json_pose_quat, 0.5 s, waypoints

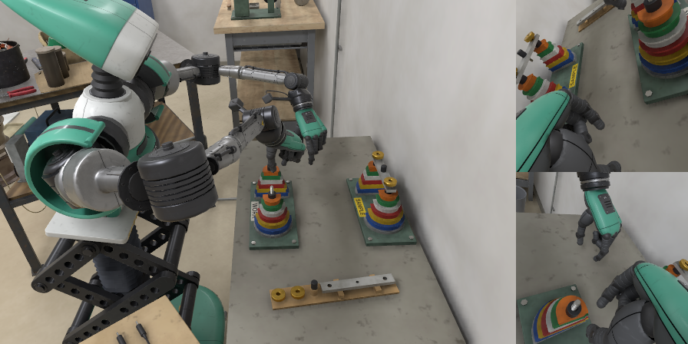R 442 36 953, -14 15 -98, 72 69 0, 12, tips 15 28 125, 15 66 125, 7 44 64, -10 42 57, -22 41 52. L 528 200 874, -1 -1 -100, -36 93 -1, 28, tips 15 -17 124, 15 -77 126, 6 -43 74, -10 -40 66, -22 -39 59. Base. Camera 423 -850 1531, -3 83 -56, 100 1 -5
{"right": {"position": [0.442, 0.036, 0.953], "rotation": [0.094, -0.390, -0.915, -0.041], "gripper": 0.012, "thumb": [0.015, 0.028, 0.125], "index": [0.015, 0.066, 0.125], "middle": [0.007, 0.044, 0.064], "ring": [-0.010, 0.042, 0.057], "little": [-0.022, 0.041, 0.052]}, "left": {"position": [0.528, 0.200, 0.874], "rotation": [0.004, 0.186, -0.983, 0.006], "gripper": 0.028, "thumb": [0.015, -0.017, 0.124], "index": [0.015, -0.077, 0.126], "middle": [0.006, -0.043, 0.074], "ring": [-0.010, -0.040, 0.066], "little": [-0.022, -0.039, 0.059]}, "base": [0.000, 0.000, 0.000]}

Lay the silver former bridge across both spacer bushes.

{"right": {"position": [0.514, -0.075, 0.967], "rotation": [0.057, -0.653, -0.754, -0.045], "gripper": 0.021, "thumb": [0.015, 0.022, 0.125], "index": [0.015, 0.073, 0.125], "middle": [0.006, 0.043, 0.073], "ring": [-0.010, 0.040, 0.065], "little": [-0.021, 0.039, 0.058]}, "left": {"middle": [0.006, -0.043, 0.073], "little": [-0.021, -0.039, 0.058]}}
